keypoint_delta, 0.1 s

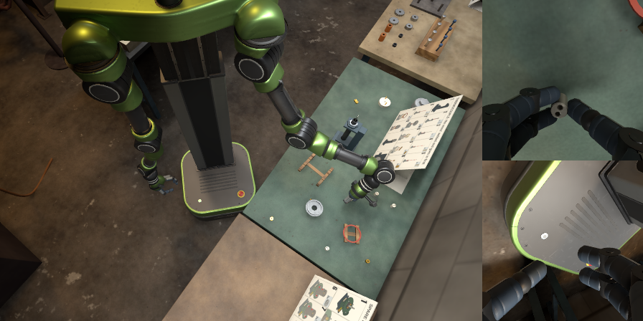R -424 1576 531, 52 84 13, 44 -40 81, 29, tips 0 -24 145, 12 23 147, -12 23 146. L 467 1252 358, 2 100 -1, -86 1 -52, 6, tips 0 12 145, 12 -11 147, -12 -11 147. Base. Camera 2042, -2 92 40, 100 2 0

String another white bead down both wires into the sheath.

R500500500502498504498502497i500500500m500500500 L493458532519500493504500494t500494498i500506498m500505498 B500500500
